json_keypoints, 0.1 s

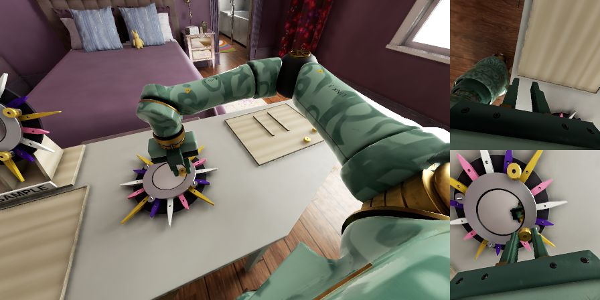R 513 -119 88, 0 -1 -100, -37 -93 1, 25. L 414 276 163, -1 0 -100, 96 -27 -1, 24. Base. Head -37 46. Camera 210 -48 469, 55 -42 -72, -60 -80 0
{"right": {"points": [513.2, -117.4, 207.6, 521.1, -98.1, 87.3, 504.4, -139.6, 87.9]}, "left": {"points": [415.8, 276.2, 283.0, 435.7, 270.5, 162.8, 393.0, 282.4, 163.3]}, "base": [0.0, 0.0, 0.000], "head": [-0.645, 0.804]}

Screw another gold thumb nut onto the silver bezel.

{"right": {"points": [517.9, -66.4, 206.1, 518.4, -49.1, 86.0, 517.5, -84.5, 86.1]}, "left": {"points": [415.7, 276.4, 283.0, 435.6, 270.6, 162.8, 393.0, 282.4, 163.3]}, "head": [-0.644, 0.804]}
